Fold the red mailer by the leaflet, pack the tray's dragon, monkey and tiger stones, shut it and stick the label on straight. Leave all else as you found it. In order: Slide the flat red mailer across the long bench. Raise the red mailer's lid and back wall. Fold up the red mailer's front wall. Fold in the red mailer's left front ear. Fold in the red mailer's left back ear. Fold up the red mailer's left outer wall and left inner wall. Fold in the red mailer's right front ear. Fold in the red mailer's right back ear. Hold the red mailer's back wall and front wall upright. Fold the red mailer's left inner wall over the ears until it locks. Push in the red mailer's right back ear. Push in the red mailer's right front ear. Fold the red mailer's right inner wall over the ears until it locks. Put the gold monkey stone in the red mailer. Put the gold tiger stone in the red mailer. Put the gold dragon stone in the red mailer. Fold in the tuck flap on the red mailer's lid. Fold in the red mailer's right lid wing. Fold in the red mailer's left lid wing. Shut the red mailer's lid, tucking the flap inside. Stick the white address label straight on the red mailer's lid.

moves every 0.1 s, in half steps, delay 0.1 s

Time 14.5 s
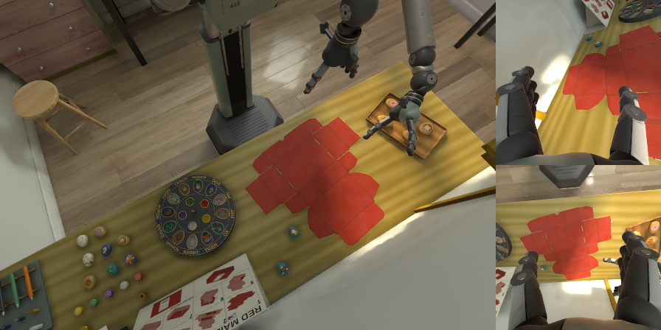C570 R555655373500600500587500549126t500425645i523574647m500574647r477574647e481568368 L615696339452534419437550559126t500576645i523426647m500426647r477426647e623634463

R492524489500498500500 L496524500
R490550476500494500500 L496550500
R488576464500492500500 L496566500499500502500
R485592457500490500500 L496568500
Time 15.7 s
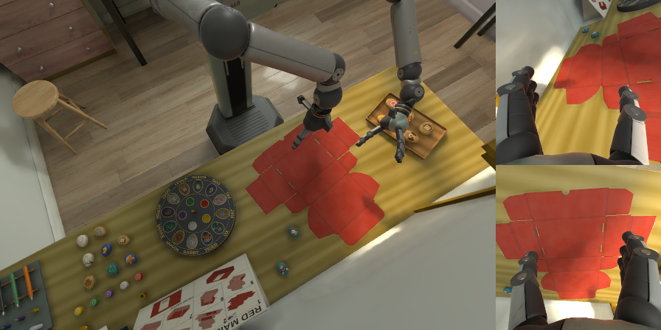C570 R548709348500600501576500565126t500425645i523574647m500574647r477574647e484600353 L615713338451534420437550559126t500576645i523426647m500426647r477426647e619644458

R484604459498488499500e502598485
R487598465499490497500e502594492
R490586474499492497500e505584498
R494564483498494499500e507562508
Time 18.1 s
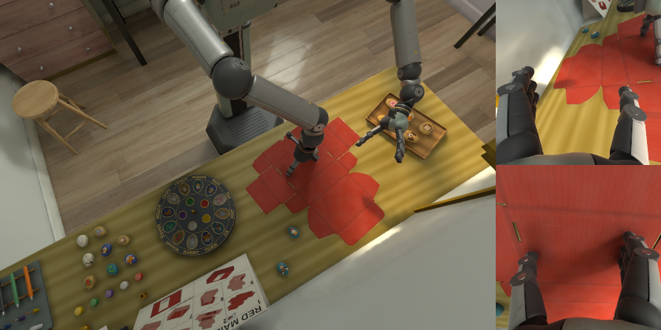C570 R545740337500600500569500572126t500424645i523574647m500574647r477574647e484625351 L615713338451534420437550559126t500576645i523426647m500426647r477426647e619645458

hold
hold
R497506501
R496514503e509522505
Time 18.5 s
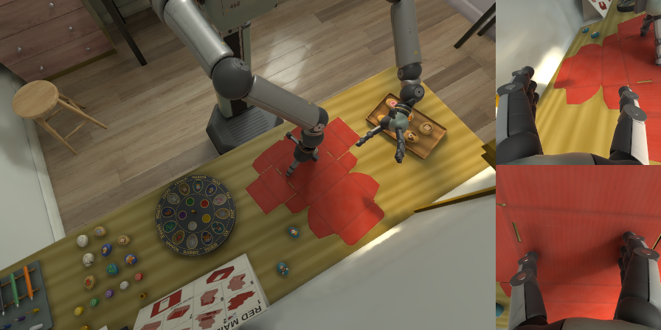C570 R545740337500600500569500572126t500424645i523574647m500574647r477574647e484625351 L615713338451534420437550559126t500576645i523426647m500426647r477426647e619644458

R491514511e497524501
R486514522500502500500t500502501e489520496
R477514537501504503500e485516494
R468514549501504503500e484510491 L497502501
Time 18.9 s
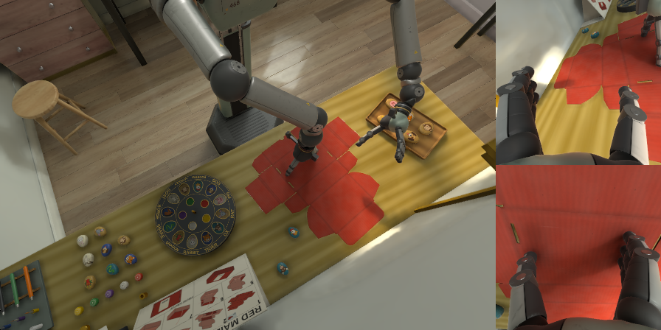C570 R544740339501600499570499572126t500423644i523574646m500574646r477574647e482626350 L615713338451534420437550559126t500576645i523426647m500426647r477426647e619644458

R465514554501504503500 L499520502
R464514556501506503500t500504502 L498540503
R464514556501506503500t500505502i500498501 L498552503
R464512556501506503500m500498501 L499550502
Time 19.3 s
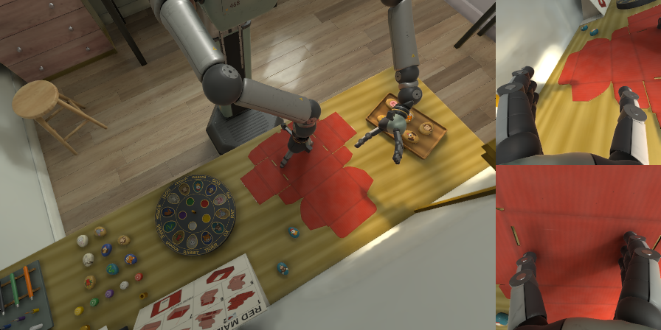C570 R539740348501600499573500569126t500422644i523575646m500575646r477575646e478626347 L615717339451534420437550559126t500576645i523426647m500426647r477426647e617648456

R464512556501506503500t500506503i500497501r500498501 L500534500
R463512557501506503500t500506503 L499516502
R463512557501504503500t500507503m500497501
R463512557501504503500i500497502e494512499 L499500502501498498500
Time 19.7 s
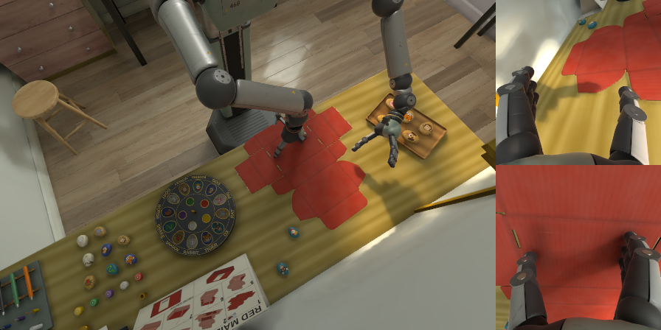C570 R534740359501600499576500565126t500422644i523575646m500575646r477575646e473627345 L615726339451534420437550559126t500576645i523426647m500426647r477426647e613654453

R464514556502506501500t500507503i500496502e496512500 L497498501
R465514554503506502500t500507503r500497501e496514500
R465514551503506504500m500497502e499518502
R467512548501506503500t500508503m500497502e499518502
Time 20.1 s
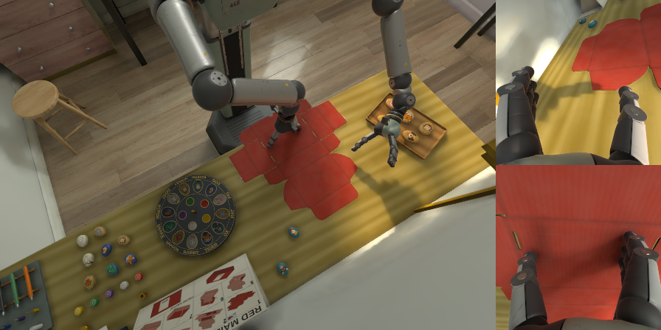C570 R528740370501600499578499562126t500423644i523575646m500575646r477575646e472628345 L615726339452534419437550559126t500576645i523426647m500426647r477426647e614654454

R469514542m500496502e499516502
R477514533502502501500t500508503e503514504
R484514521i500495502
Rr500497501
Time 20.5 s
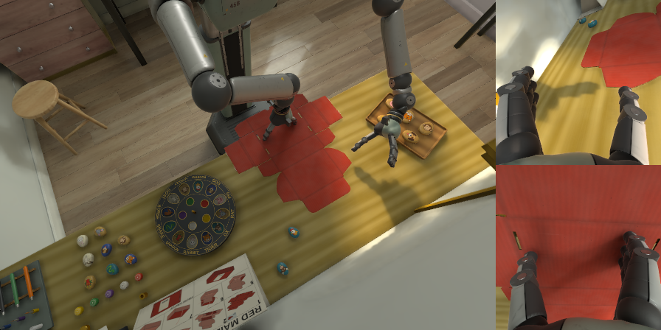C570 R524740377501600499580499560126t500423644i523575646m500575647r477575646e471629344 L615726339452535419437550559126t500576645i523426647m500426647r477426647e614654454

Rt500509503
Rm500495501
R489512508499500502500r500496501 L497500501
R491512509492500498500t500510504r500496502 L494512499
R491512509486500492500i500495502 L490522497
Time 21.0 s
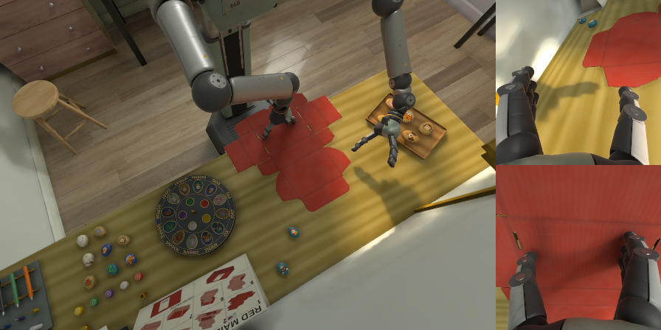C570 R524740378502600498580500559126t500424644i523575646m500574646r477574646e471629345 L615726339452534419437550559126t500576645i523426647m500426647r477426647e613655453

R489512508483500493500 L490516497
R491514509482500492500i500494502r500499500 L494504499
R492514510480500491500r500502499 L499498502498500499500
R492514510479500493500i500493502m500498501 L496498500
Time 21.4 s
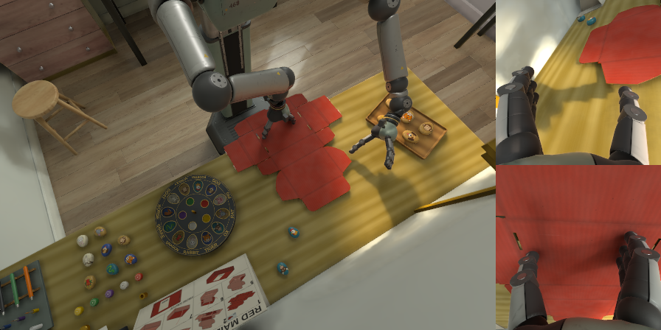C570 R523740378510599487581500559126t500425645i523576646m500572647r477571648e472629345 L614730338452534419437550559126t500576645i523426647m500426647r477426647e611657452

R493516508484500496500t500507503i500492503 L473498487
R494516506489500496500m500499501 L447498473
R494516503i500492503 L428498460
Rm500500501r500501500 L421498456
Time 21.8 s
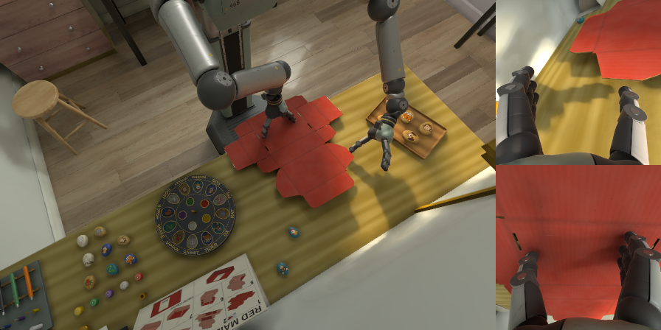C570 R523739379515596478581501559126t500425645i523575646m500572647r477573647e474630346 L609730335452534419437550559126t500576645i523426647m500426647r477426647e611657451

R493516505499496502500m500501500 L424496460e487500470
R488514505499490497500 L435496468
R478512511504476489500i500492504 L461496480
R469508515510462478500m500501500e404496463
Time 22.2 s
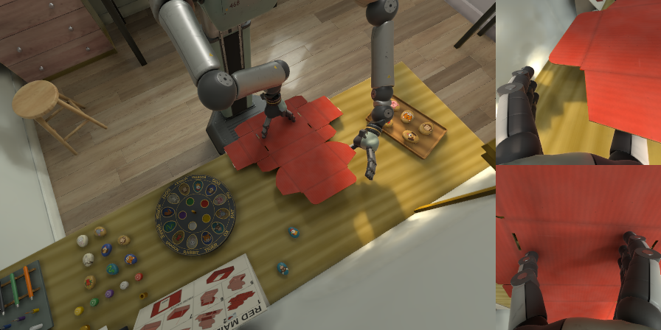C570 R523739379516596477579501562126t500424645i523574646m500573647r477574647e474630346 L594729327452534419437550559126t500576645i523426647m500426647r477426647e608657446

R462504515512456470500t500508503m500501499
R458504513514454467500i500498501
R457506511513456464500t500507502i500503498
R459510507512458463500i500506498
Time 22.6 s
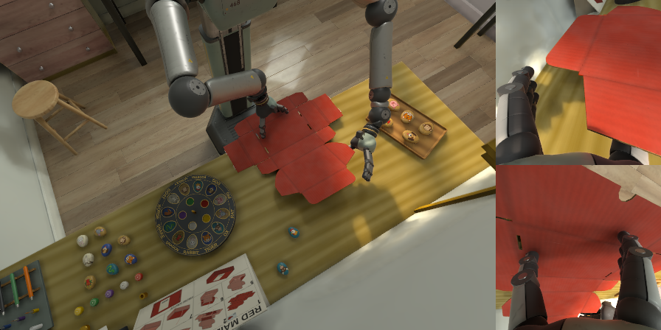C570 R516737384540591490551487585126t500426646i523568650m500573647r477574647e445628338 L592729326452534419437551559126t500576645i523426647m500426647r477426647e608657445

R459514504512458461500i500506498
R457518503511456456500t500505502i500504498e337542526 L499500502502500501500
R453524501508454449500t500504502e335554545
R455534498506458448500e359564559 L498498499
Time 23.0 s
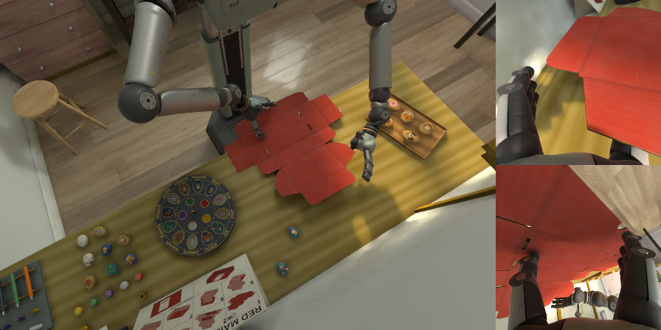C570 R508736386563577506515480597126t500426645i523573647m500574647r477574647e411636342 L592730326451534419437550559126t500576645i523426647m500426647r477426647e608657445

R461542496506464453500t500504502e403560556 L498496499
R469542499507474467500t500503501e447548541 L496488503503502499500
R479540500511482481500t500502501e477536524 L494474506504504500500
R488534500515490494500 L491454509506508501500
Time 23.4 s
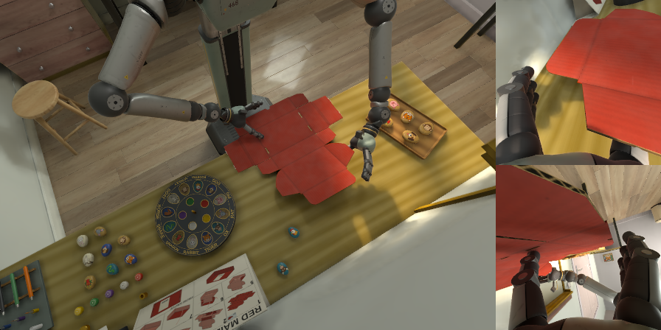C570 R502738385582555518486489598126t500427646i523574646m500574647r477574647e394645353 L591727327451534420438550560126t500576645i523426647m500426647r477426647e609655446

R493530501t500501501 L484442512508514502500
Rt500501500 L473430519512520502500
L459430528520528502500
Rt500501500 L450438536522530501500e520424493
